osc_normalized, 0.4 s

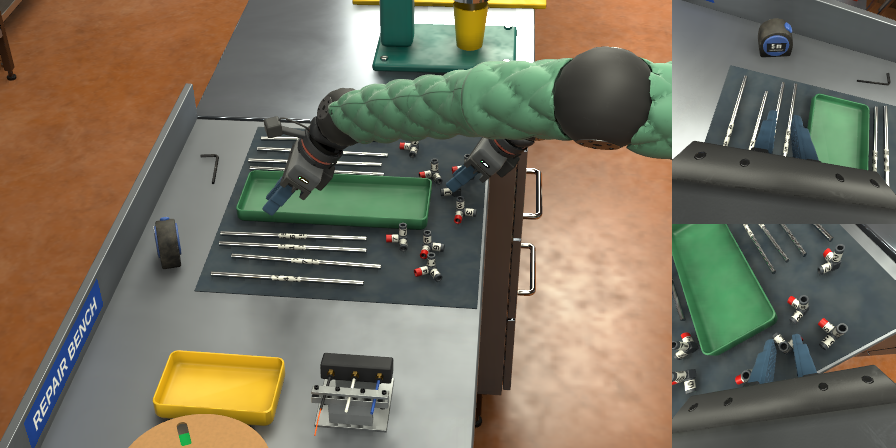R 848 474 916, 56 29 -78, 46 -89 0, 24. L 932 801 973, 43 43 -79, 71 -70 0, 21. Camera -307 1536 1990, 66 -46 -60, -60 -80 -5

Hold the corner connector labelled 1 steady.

[0.005, -0.002, 0.033, 0.000, 0.000, 0.000, 0.99, 0.000, 0.000, 0.000, 0.000, 0.000, 0.000, 0.62]
